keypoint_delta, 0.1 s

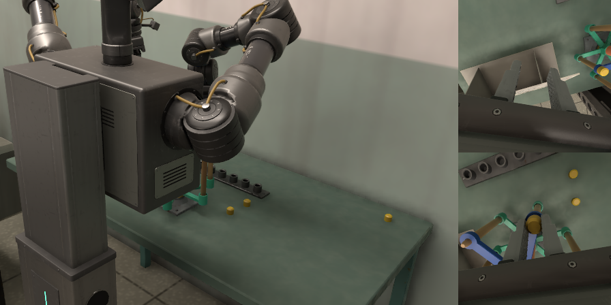R -22 548 1372, 15 97 17, 72 1 -69, 20. L -272 417 1578, 16 98 7, 37 0 -93, 38. Base. Camera 766, 2 40 92, 100 -6 0

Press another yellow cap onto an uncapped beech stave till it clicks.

R502501502512500484484500511 L502500502499501500499501500 B500500500
